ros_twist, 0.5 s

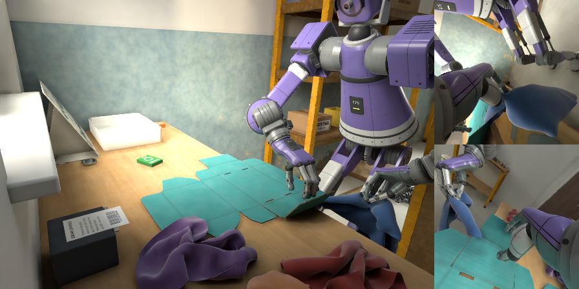R 481 139 806, 0 18 -98, 4 98 18, 53, tips 15 13 124, 21 81 125, 4 81 125, -12 82 122. L 285 242 753, 42 -27 -87, 53 85 0, 0, tips -2 -46 120, 20 -41 122, 10 -53 128, -13 -48 122. Base. Camera 1036 560 1155, -53 -78 -33, -83 55 2

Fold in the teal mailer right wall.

right_twist: {linear: {x: 0.000, y: 0.002, z: 0.000}, angular: {x: 0.00, y: 0.00, z: 0.00}}
right_gripper: {position: 0.096}
right_thumb: {thumb_x: 0.002, thumb_y: -0.056, thumb_z: -0.013}
right_index: {index_x: 0.000, index_y: 0.054, index_z: -0.013}
right_middle: {middle_x: 0.000, middle_y: 0.055, middle_z: -0.009}
right_ring: {ring_x: 0.000, ring_y: 0.053, ring_z: -0.007}
left_twist: {linear: {x: 0.000, y: 0.000, z: 0.000}, angular: {x: 0.00, y: 0.00, z: 0.00}}
left_gripper: {position: 0.000}
left_thumb: {thumb_x: 0.000, thumb_y: 0.000, thumb_z: 0.000}
left_index: {index_x: 0.000, index_y: 0.000, index_z: 0.000}
left_middle: {middle_x: 0.000, middle_y: 0.000, middle_z: 0.000}
left_ring: {ring_x: 0.000, ring_y: 0.000, ring_z: 0.000}
cmd_vel: {linear: {x: 0.000, y: 0.000}, angular: {z: 0.000}}
